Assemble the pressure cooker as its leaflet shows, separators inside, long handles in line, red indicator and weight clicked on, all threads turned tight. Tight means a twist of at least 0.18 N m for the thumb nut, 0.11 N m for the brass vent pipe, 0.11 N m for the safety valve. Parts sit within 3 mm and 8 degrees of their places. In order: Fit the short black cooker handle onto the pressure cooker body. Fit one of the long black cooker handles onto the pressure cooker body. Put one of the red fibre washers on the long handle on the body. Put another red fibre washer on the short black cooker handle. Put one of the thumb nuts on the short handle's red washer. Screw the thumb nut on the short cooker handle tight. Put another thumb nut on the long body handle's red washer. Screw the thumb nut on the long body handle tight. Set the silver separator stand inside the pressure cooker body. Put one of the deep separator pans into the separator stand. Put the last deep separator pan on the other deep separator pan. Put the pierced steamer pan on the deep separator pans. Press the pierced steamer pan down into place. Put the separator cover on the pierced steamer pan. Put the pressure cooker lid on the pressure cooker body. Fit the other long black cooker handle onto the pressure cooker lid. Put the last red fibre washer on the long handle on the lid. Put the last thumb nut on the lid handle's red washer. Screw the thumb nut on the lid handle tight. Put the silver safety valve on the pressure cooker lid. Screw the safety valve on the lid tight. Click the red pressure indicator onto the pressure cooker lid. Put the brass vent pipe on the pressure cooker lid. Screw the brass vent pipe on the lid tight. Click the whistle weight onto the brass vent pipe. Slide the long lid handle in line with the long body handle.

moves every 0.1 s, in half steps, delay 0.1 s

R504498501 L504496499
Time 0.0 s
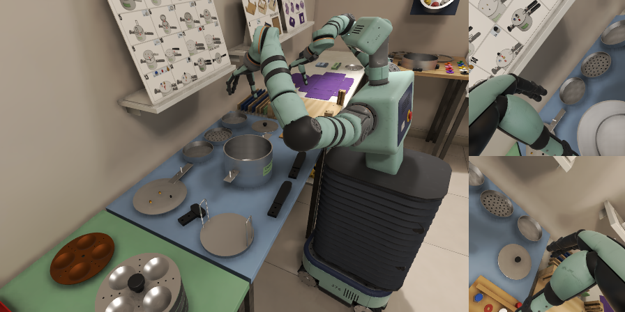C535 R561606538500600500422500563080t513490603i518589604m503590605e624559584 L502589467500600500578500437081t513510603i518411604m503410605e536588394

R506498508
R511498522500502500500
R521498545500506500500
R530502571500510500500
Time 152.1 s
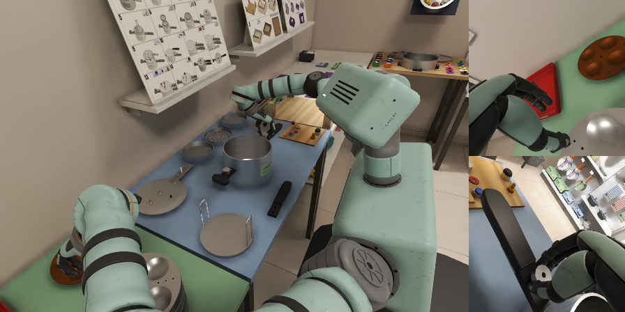C535 R525648499500600500591500459018t513522604i519553605m506554605e567591478 L419622330500600500600500491044t512489605i517433605m503432605e482578262

R503498497500606500500
R505498497500606500500
R505498497500608500500
R505498497499608502500
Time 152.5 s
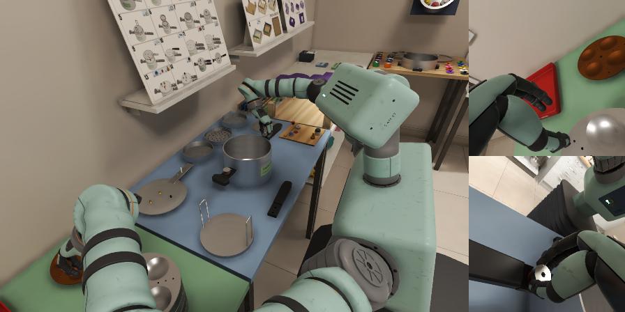C535 R525648499500600501532501405018t513522604i519553605m506554605e578600483 L420622330500600500600500491044t512489605i517433605m503432605e482578262

R505498497499608502500
R503496497498600501500
R503494497498562501500
R502496499499522502500
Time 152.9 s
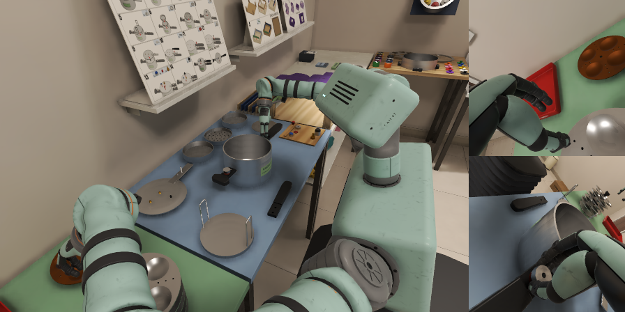C535 R525648498501600500459500409018t513522604i519552604m506554605e595604485 L420622330500600500600500491044t512489605i517433605m503432605e482578262

hold
Rt500511498
Rt500508498i500496499m500495498
Rt500503500i500499500m500498500
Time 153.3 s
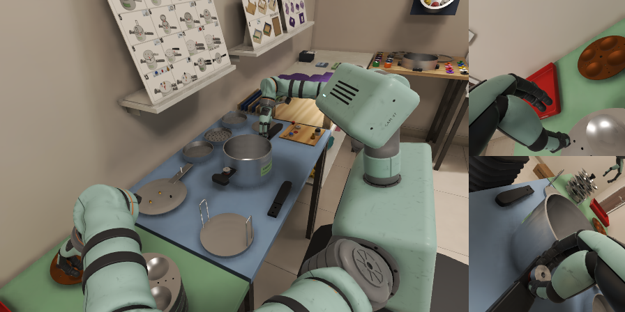C535 R525648498500600500455500411020t513521604i520553605m506555605e596604485 L420622330500600500600500491044t512489605i517433605m503432605e482578262

Rt500499500i500501500m500501500
Ri500501500m500501500
Rt500498500i500502500m500502500
hold
Ri499502500m500502500
hold
R502496499500492500500t500499500i500503500m500503500
R502490499500454500500t500495500i501507500m500506500
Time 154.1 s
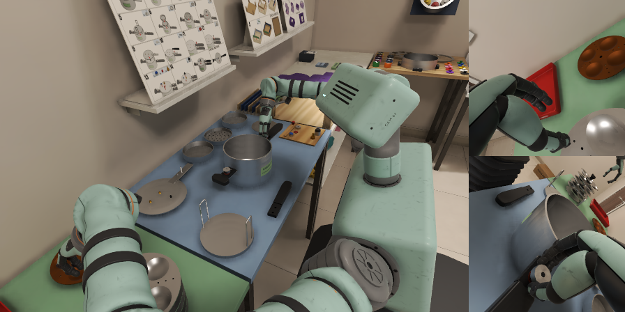C535 R525648498500600500457500410025t513519605i519556605m506558605e595604485 L420622330500600500600500491044t512489605i517433605m503432605e482578262

R502484501502414501500i501507500m500506500
R498480499502396501500
R497478497500392500500
R497482495500392500500
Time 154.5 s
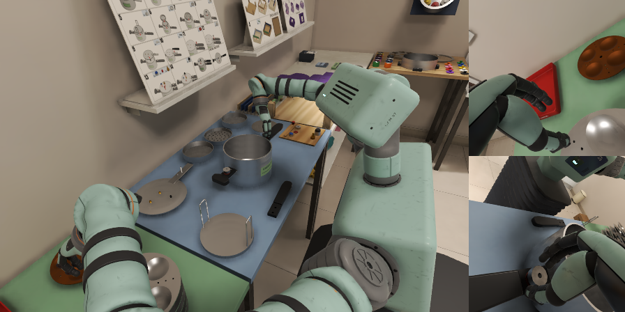C535 R525645499499600499528500404036t513515605i520563605m506564605e577598482 L419622330500600500600500491044t512489605i517433605m503432605e482578262

R499490498502392501500e426440467
R502494499504392499500
R504494499502392499500
R504496501502392499500
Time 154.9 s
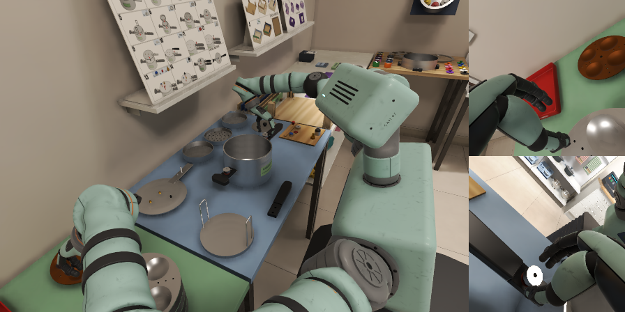C535 R524644499499600500590500455036t513515605i520563605m506564605e567587477 L419622330500600500600500491044t512489605i517433605m503432605e482578262

R504498501502392501500
R502498499500392500500
R502496499501392498500
R502496499502394501500
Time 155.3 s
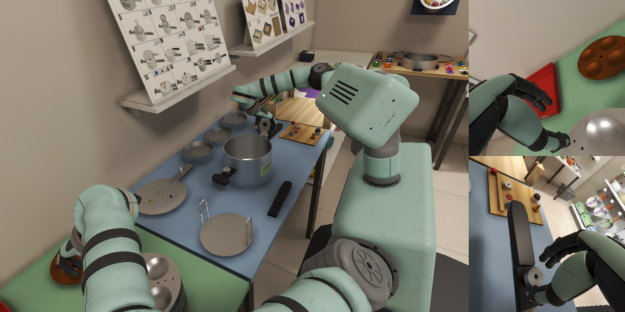C535 R524644499500600500589500546036t513515605i520563605m506564605e572579476 L419622330500600500600500491044t512489605i517433605m503432605e482578262

R502498501502394501500
R502498501500394500500
R502496501499396502500
R502496499499396502500
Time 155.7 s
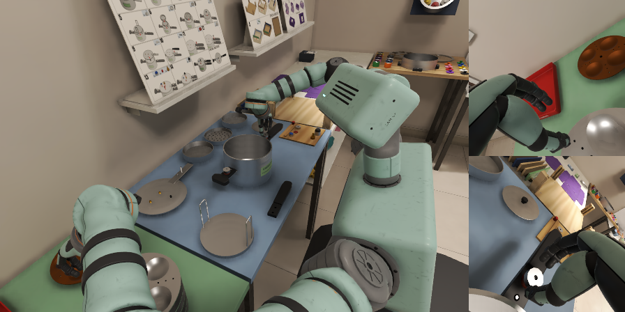C535 R524644499500600500536500593036t513515605i520563605m506564605e588578478 L419622330500600500600500491044t512489605i517433605m503432605e482578262

R502498499500394500500
R502506501498394501500
R504512501498394501500
R504514501499394502500
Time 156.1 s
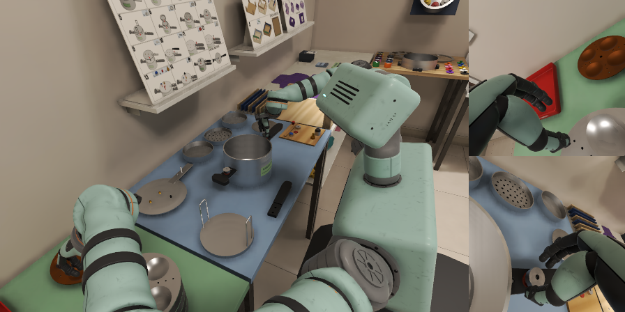C535 R524645498501600500456500590036t513515605i520563605m506564605e607583479 L420622330500600500600500491044t512489605i517433605m503432605e482578262

R502512501499402504500t500504500i500498501m500497500
R503504503499442504500t500506500i500496501m500495500
R503498503499482502500m500495500
R502498501498498501500t500505500i500494500m500495500
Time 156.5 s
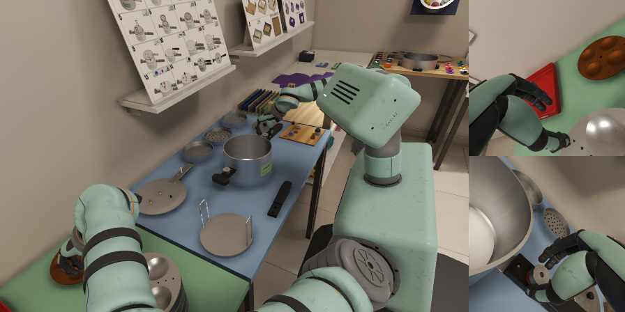C535 R524647499500600501420499559028t513519605i520561606m506560605e615586477 L420622330500600500600500491044t512489605i517433605m503432605e482578262

Rt500504500i500493500m500495500
Rt500499500i500493500m500495500
Ri500493500m500495500
Ri500497500m500494500
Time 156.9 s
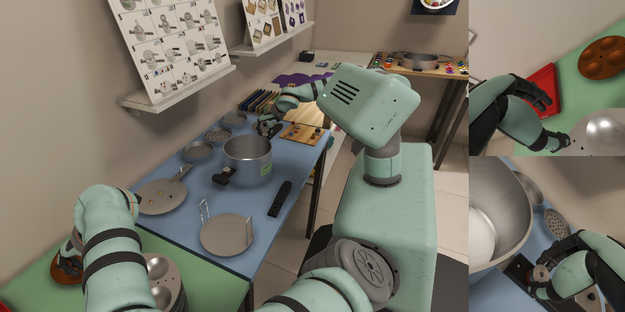C535 R524647499499600500420499560023t513519605i520554606m506555606e616586477 L420622330500600500600500491044t512489605i517433605m503432605e482578262

Rt500505499i499497499m500498499
Rt500510498i499495498m499497498
Rt501514497i499494497m499496497
Rt500510498i499495498m499497498
R502496499500508500500
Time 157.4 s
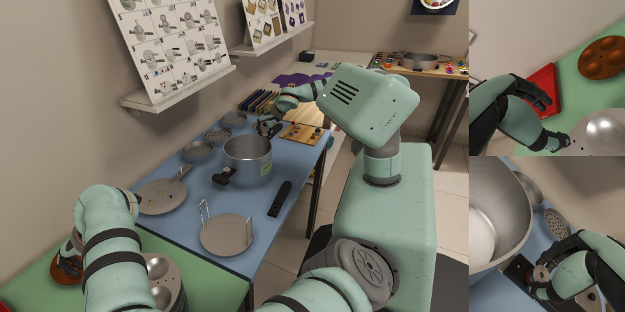C535 R524648499499600500420500560019t513521604i520553605m505554605e616586477 L420622330500600500600500491044t512489605i517433605m503432605e482578262

R502498499501546498500m500496499
R502498501501586498500
R502498501500604500500
R502498501500608500500t501510498i499494498m500495498
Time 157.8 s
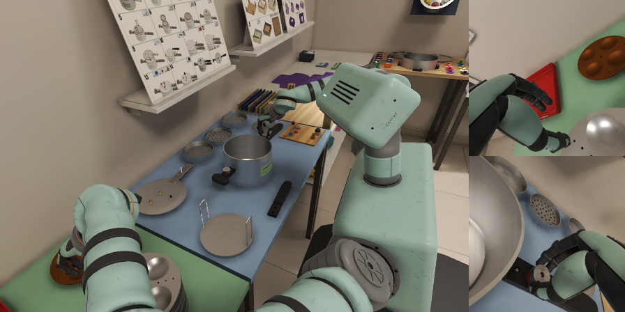C535 R524648499500600499462501593020t512521604i520553605m505554605e606584479 L420622330500600500600500491044t512489605i517433605m503432605e482578262

R500498500502608499500t502511497i499493498m500494498e397478505
R501498498502608499500t502512497
R502498499501608498500
R502498499501608498500
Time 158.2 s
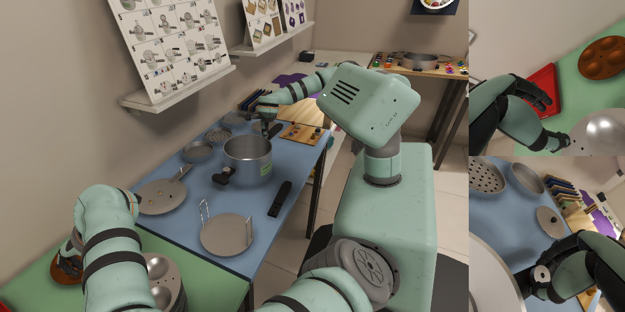C535 R524648499499600500533501594019t512521604i520552605m505554605e586581479 L420622330500600500600500491044t512489605i517433605m503432605e482578262

R501498498501608498500
R501498498501608498500
R501496498500608500500
R501498498500608500500
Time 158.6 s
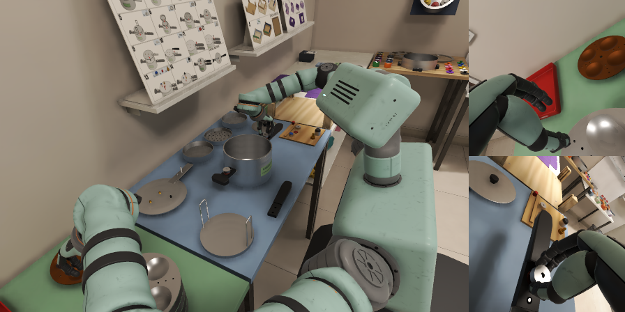C535 R525648499500600500592500540019t511522604i520552605m505554605e572583477 L420622330500600500600500491044t512489605i517433605m503432605e482578262

R501498498500608500500
R501498496500608500500
R501498498500608500500
R501496498500606500500
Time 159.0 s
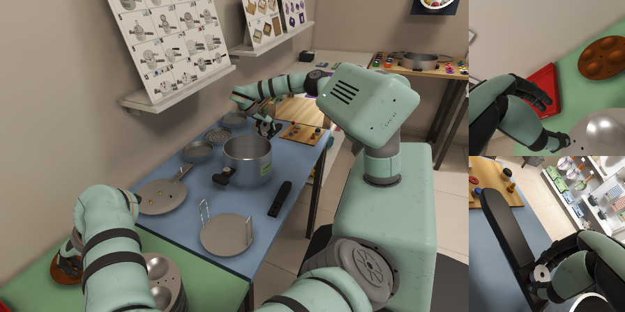C535 R525648499500600500591500459019t512522604i520553605m505554605e567590478 L419622330500600500600500491044t512489605i517433605m503432605e482578262

R501498498500606500500
R503498497498606501500
R505498497499606502500
R504498499500606500500
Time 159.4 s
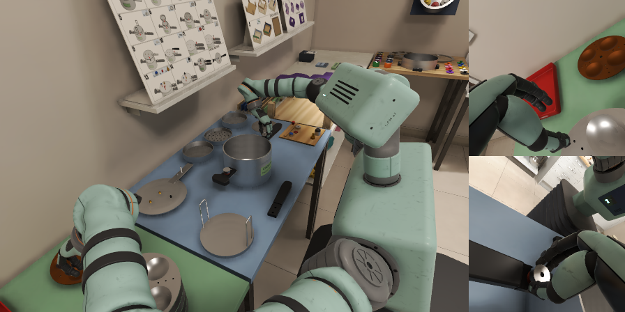C535 R524648499500600500532500405019t512521604i520552605m505554605e578599483 L419622330500600500600500491044t512489605i517433605m503432605e482578262

R504496499500608500500
R502496499499600502500t504512497
R502494499497562503500
R502494499499522502500
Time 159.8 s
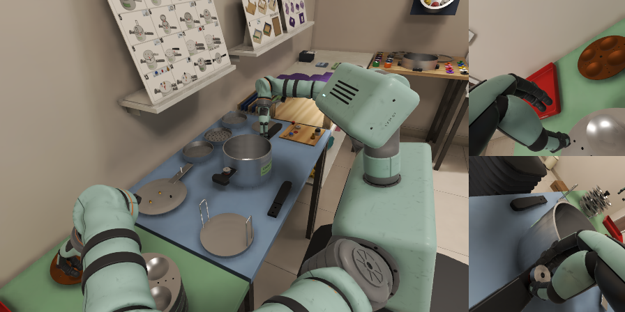C535 R524648498501600500459500409019t512522604i520552605m505554605e594603485 L420622330500600500600500491044t512489605i517433605m503432605e482578262

hold
hold
R502496499499500502500t501507499i499495499m500496499
Rt500503500i500498500m500499500
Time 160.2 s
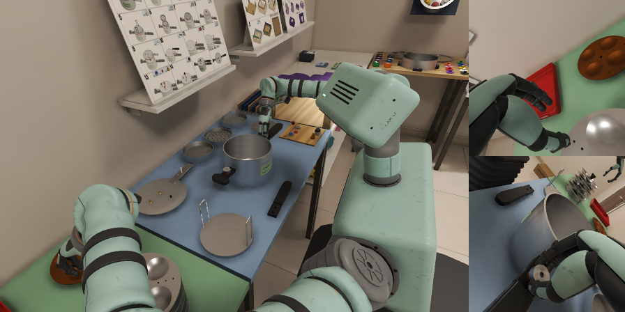C535 R524648499500600500455500411019t514522604i520553605m505554605e595603484 L419622330500600500600500491044t512489605i517433605m503432605e482578262

Rt499500500i500501500m500501500
Rt500499500m500501500
Rt500498499i500502499m500502499
Rt500497500i500502500m500502500
Ri500502500m500503500
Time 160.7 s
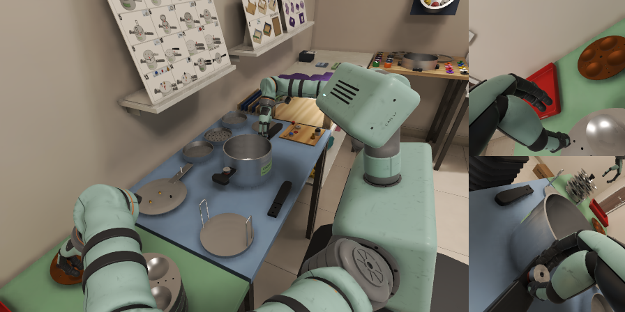C535 R524648499500600500455500411024t513519604i521555605m505557605e595602484 L420622330500600500600500491044t512489605i517433605m503432605e482578262

Rt500499500m500502500
R503496497500492500500t500499500i500505500m500503500
R502490499502454501500t500496500i499508500m500506500
R502486499502412501500
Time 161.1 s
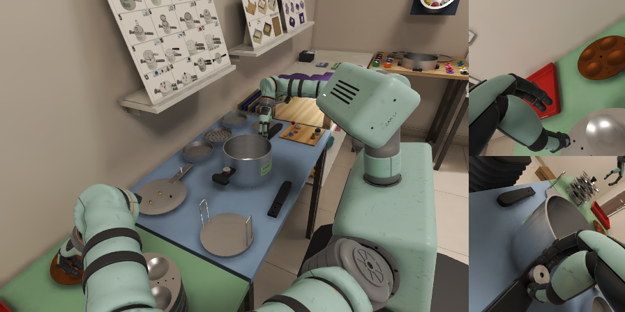C535 R525647499499600500469500405030t513517604i521560606m505560606e591602485 L420622330499600500600501491044t512489605i517433605m503432605e482578262

R499482498500396500500t500497500
R499480498501394498500
R499484498502392499500
R501490498502392501500
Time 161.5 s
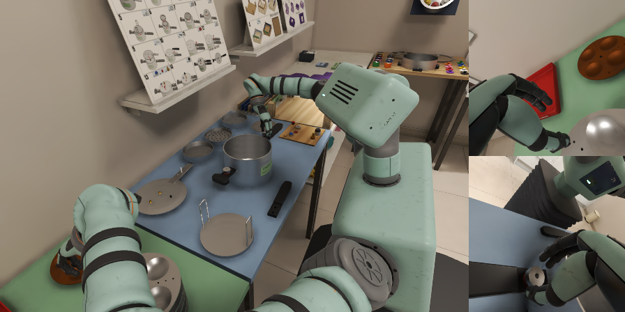C535 R524645499499600500547500412037t513515604i520564606m505564606e572595481 L419622330500600500600500491044t512489605i517433605m503432605e482578262

R502494499502392501500e446446471
R504496499502392499500
R504496499502392499500
R502496499501392498500
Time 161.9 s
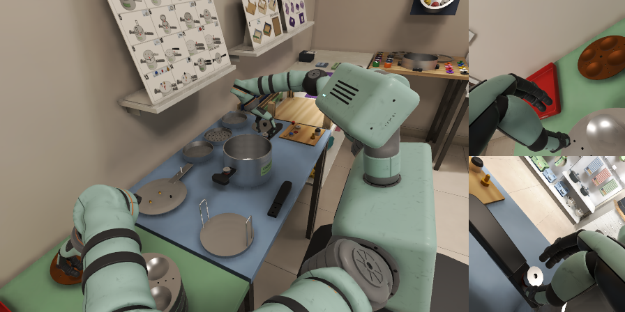C535 R524644499499600500597501475037t513515604i520564606m505564606e567584476 L419622330500600500600500491044t512489605i517433605m503432605e482578262

R502496501501392498500
R502496501502392501500
R502496499501394502500
R502496499500396500500
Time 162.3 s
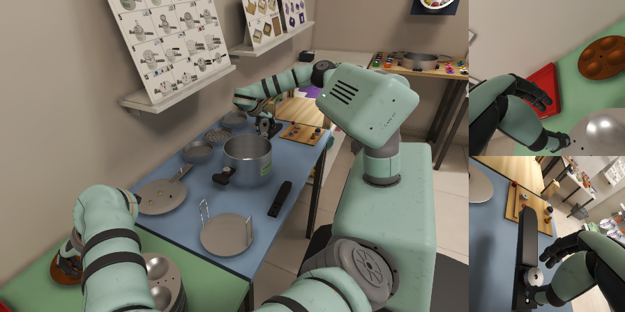C535 R524644499500600500583500555037t513515604i520564606m505564606e575578476 L419622330500600500600500491044t512489605i517433605m503432605e482578262

R502498501500396500500
R502498501499394502500
R502498499499394502500e589522514
R504498499499394502500
